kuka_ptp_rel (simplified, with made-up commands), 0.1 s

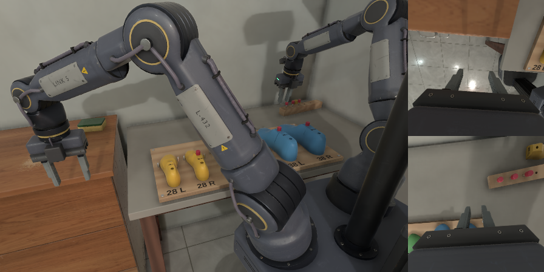R joints -2 28 -10 85 -19 55 11, 550 -304 114, 20 -3 -98, -17 -98 0, 25. L joints 17 21 -34 77 -2 71 -58, 376 560 130, 0 0 -100, -18 -98 0, 60. Torso joints 403. Base. Camera -195 458 499, 79 -38 -49, -45 -89 -3

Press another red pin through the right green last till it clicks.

R: PTP_REL {A1 3.19, A2 1.37, A3 0.22, A4 -3.85, A5 1.35, A6 1.34, A7 -3.92}
